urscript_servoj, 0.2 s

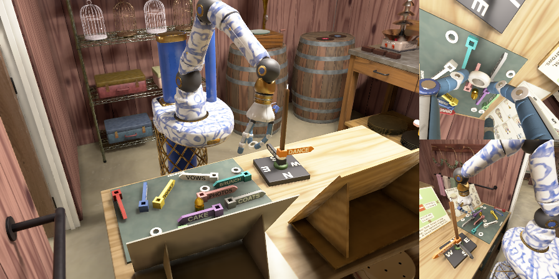R joints -15 23 1 103 -15 53 30, 515 73 187, 8 -19 -98, 99 -8 10, 72, tips 0 -43 147, 2 4 145, -73 42 146. Torso joints 588. Base. Camera 1335 -412 731, -82 32 -48, 38 92 -4
servoj([-0.2595, 0.4089, 0.0159, 1.7893, -0.2687, 0.9312, 0.5233])
rq_move(126)
set_thumb([0.000, -0.043, 0.147])
set_index([0.002, 0.004, 0.145])
set_middle([-0.073, 0.042, 0.146])
set_torso([0.588])
set_base([0.000, 0.000, 0.0000])

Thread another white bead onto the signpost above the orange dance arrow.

servoj([-0.2438, 0.3859, -0.0084, 1.6554, -0.1107, 1.1472, 0.7083])
rq_move(153)
set_thumb([0.000, -0.039, 0.146])
set_index([0.001, 0.000, 0.144])
set_middle([-0.073, 0.042, 0.145])
